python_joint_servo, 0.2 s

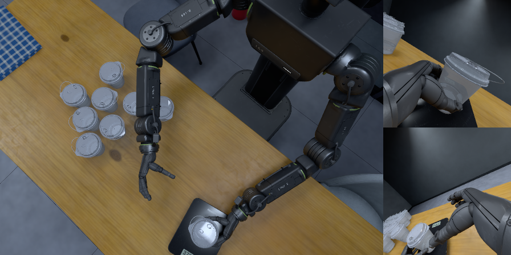R joints 69 29 -83 72 -62 5 -144, 678 4 192, 9 96 -26, 100 -9 0, 81, tips 13 -10 103, 18 90 104, 3 90 105, -11 89 103, -24 88 86. L joints 23 26 -27 75 -30 -12 137, 683 218 59, 71 -65 -29, -70 -70 -14, 64, tips 14 -2 105, 18 -81 105, 3 -77 105, -10 -75 102, -23 -76 91. Torso joints 664. Camera 618 93 1038, -17 -17 -97, -68 73 -1
right.servo_j([1.212, 0.511, -1.446, 1.263, -1.083, 0.092, -2.515])
right.gripper.move(0.081)
right.move_thumb(0.013, -0.010, 0.103)
right.move_index(0.018, 0.090, 0.104)
right.move_middle(0.003, 0.090, 0.105)
right.move_ring(-0.011, 0.089, 0.103)
right.move_little(-0.024, 0.088, 0.086)
left.servo_j([0.406, 0.455, -0.469, 1.310, -0.522, -0.210, 2.389])
left.gripper.move(0.064)
left.move_thumb(0.014, -0.002, 0.105)
left.move_index(0.018, -0.081, 0.105)
left.move_middle(0.003, -0.077, 0.105)
left.move_ring(-0.010, -0.075, 0.102)
left.move_little(-0.023, -0.076, 0.091)
torso.move(0.664)

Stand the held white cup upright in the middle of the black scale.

right.servo_j([1.213, 0.511, -1.447, 1.264, -1.083, 0.092, -2.514])
right.move_thumb(0.013, -0.010, 0.104)
right.move_index(0.017, 0.090, 0.104)
right.move_ring(-0.011, 0.090, 0.103)
right.move_little(-0.023, 0.088, 0.085)
left.servo_j([0.402, 0.460, -0.469, 1.316, -0.520, -0.211, 2.388])
left.move_thumb(0.014, -0.001, 0.105)
left.move_index(0.018, -0.082, 0.105)
left.move_middle(0.003, -0.078, 0.105)
left.move_ring(-0.010, -0.076, 0.102)
left.move_little(-0.023, -0.076, 0.092)
